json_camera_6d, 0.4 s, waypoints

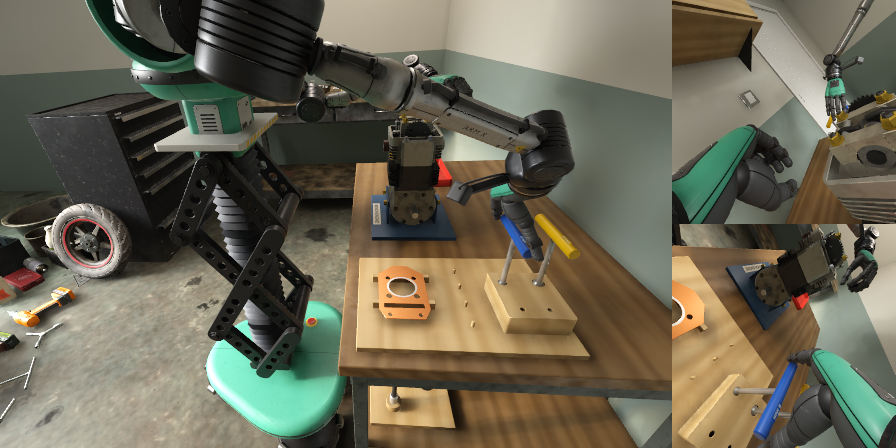R 314 17 549, 44 78 44, 1 -49 87, 96, tips 16 -14 122, 22 117 119, 4 135 117, -15 130 111, -33 115 94. L 313 -292 849, 32 95 -4, -32 15 94, 16, tips 15 -31 124, 21 -62 125, 4 -62 125, -12 -63 122, -28 -65 109. Base. Camera 1242, -6 -86 -51
{"right": {"position": [0.314, 0.017, 0.549], "rotation": [-0.896, 0.385, 0.221, 0.006, -0.489, 0.872], "gripper": 0.096, "thumb": [0.016, -0.014, 0.122], "index": [0.022, 0.117, 0.119], "middle": [0.004, 0.135, 0.117], "ring": [-0.015, 0.130, 0.111], "little": [-0.033, 0.115, 0.094]}, "left": {"position": [0.313, -0.292, 0.849], "rotation": [-0.892, 0.287, -0.348, -0.318, 0.148, 0.936], "gripper": 0.016, "thumb": [0.015, -0.031, 0.124], "index": [0.021, -0.062, 0.125], "middle": [0.004, -0.062, 0.125], "ring": [-0.012, -0.063, 0.122], "little": [-0.028, -0.065, 0.109]}, "base": [0.000, 0.000, 0.000]}

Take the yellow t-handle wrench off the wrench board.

{"right": {"position": [0.324, -0.008, 0.533], "rotation": [-0.896, 0.386, 0.222, 0.006, -0.488, 0.873], "gripper": 0.096, "thumb": [0.016, -0.014, 0.122], "index": [0.022, 0.118, 0.119], "middle": [0.004, 0.135, 0.117], "ring": [-0.015, 0.130, 0.111], "little": [-0.034, 0.116, 0.094]}, "left": {"position": [0.313, -0.292, 0.849], "rotation": [-0.892, 0.287, -0.348, -0.318, 0.148, 0.936], "gripper": 0.016, "thumb": [0.015, -0.031, 0.124], "index": [0.021, -0.062, 0.125], "middle": [0.004, -0.062, 0.125], "ring": [-0.012, -0.062, 0.122], "little": [-0.028, -0.064, 0.109]}, "base": [0.000, 0.000, 0.000]}
